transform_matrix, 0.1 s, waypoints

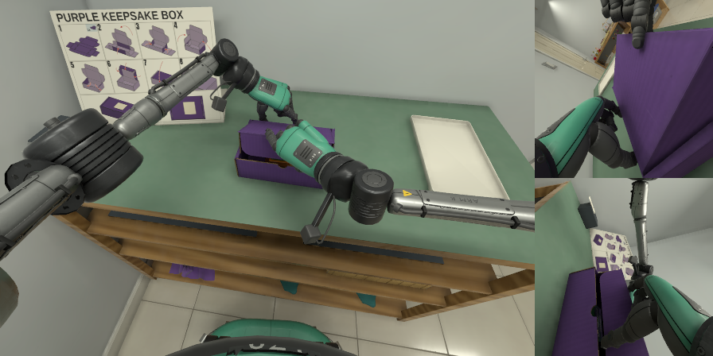R 478 -20 117, 78 8 -62, 31 82 49, 63, tips 22 -7 125, 12 98 125, 6 44 71, -10 40 63, -21 39 56. L 630 -4 59, 25 -19 -95, 24 96 -13, 46, tips 15 -5 124, 15 -89 125, 6 -43 75, -10 -40 66, -22 -39 60. Base. Head 3 47. Camera 119 4 471, 61 3 -79, 5 -100 0
right matrix: -0.547 0.306 0.779 0.478 0.571 0.817 0.080 -0.020 -0.612 0.489 -0.621 0.117; gripper: 0.063; thumb: 0.022 -0.007 0.125; index: 0.012 0.098 0.125; middle: 0.006 0.044 0.071; ring: -0.010 0.040 0.063; little: -0.021 0.039 0.056
left matrix: -0.937 0.245 0.249 0.630 0.201 0.961 -0.188 -0.004 -0.285 -0.126 -0.950 0.059; gripper: 0.046; thumb: 0.015 -0.005 0.124; index: 0.015 -0.089 0.125; middle: 0.006 -0.043 0.075; ring: -0.010 -0.040 0.066; little: -0.022 -0.039 0.060
base: 0.000 0.000 0.000
head: 0.050 0.822

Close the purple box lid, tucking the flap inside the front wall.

right matrix: -0.564 0.289 0.773 0.478 0.528 0.847 0.069 -0.019 -0.635 0.447 -0.630 0.115; gripper: 0.043; thumb: 0.013 0.003 0.126; index: 0.016 0.091 0.127; middle: 0.006 0.043 0.069; ring: -0.010 0.040 0.061; little: -0.020 0.039 0.055
left matrix: -0.939 0.235 0.251 0.629 0.193 0.965 -0.181 -0.004 -0.285 -0.121 -0.951 0.058; gripper: 0.047; index: 0.017 -0.091 0.125; middle: 0.006 -0.043 0.076; ring: -0.010 -0.040 0.065; little: -0.021 -0.039 0.059
base: 0.000 0.000 0.001
head: 0.052 0.822
